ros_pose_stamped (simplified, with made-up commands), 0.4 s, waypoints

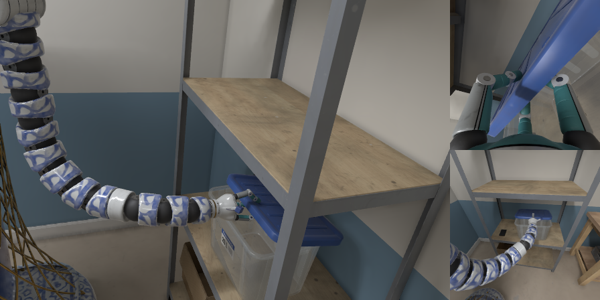R 792 -466 280, 100 5 -8, -8 -1 -100, 8, tips 0 -14 143, 9 6 142, -9 6 142. Camera 245 -1353 972, 37 82 -44, 92 -36 11
pose: {position: {x: 0.7922, y: -0.4658, z: 0.2801}, orientation: {x: -0.534, y: 0.505, z: -0.468, w: 0.491}}
gripper: {position: 0.0081}
thumb: {thumb_x: 0.0000, thumb_y: -0.0139, thumb_z: 0.1433}
index: {index_x: 0.0092, index_y: 0.0060, index_z: 0.1423}
middle: {middle_x: -0.0095, middle_y: 0.0060, middle_z: 0.1422}

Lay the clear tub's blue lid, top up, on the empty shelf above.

pose: {position: {x: 0.7924, y: -0.4659, z: 0.2848}, orientation: {x: -0.519, y: 0.494, z: -0.480, w: 0.506}}
gripper: {position: 0.0000}
thumb: {thumb_x: 0.0000, thumb_y: -0.0107, thumb_z: 0.1432}
index: {index_x: 0.0059, index_y: 0.0038, index_z: 0.1412}
middle: {middle_x: -0.0061, middle_y: 0.0032, middle_z: 0.1418}
